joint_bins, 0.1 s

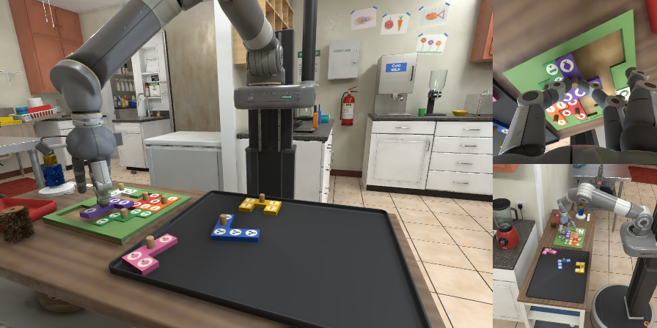R joints 2 65 -44 88 36 58 47, 570 -327 67, -3 -3 -100, -59 -81 5, 8, tips 0 -17 175, 30 98 175, 0 15 178, -30 95 176. Torso joints 903. Base. Camera 1046 170 292, -94 -24 -25, -24 97 -3

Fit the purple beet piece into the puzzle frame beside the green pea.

128 128 128 128 128 128 128 0 128 128 128 128 128 128 128 128 128 128 128 128 128 128 128 128
